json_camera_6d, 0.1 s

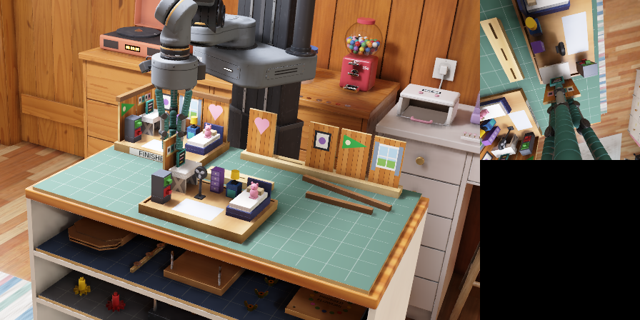R -153 -40 1490, -7 92 38, 7 39 -92, 20. Base. Camera 681, 7 -92 -38
{"arm": {"position": [-0.153, -0.040, 1.490], "rotation": [0.995, 0.033, 0.093, 0.073, 0.388, -0.919], "gripper": 0.020}, "base": [0.000, 0.000, 0.000]}

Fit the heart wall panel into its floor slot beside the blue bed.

{"arm": {"position": [-0.153, -0.044, 1.488], "rotation": [0.995, 0.030, 0.091, 0.073, 0.387, -0.919], "gripper": 0.020}, "base": [0.000, 0.000, 0.000]}
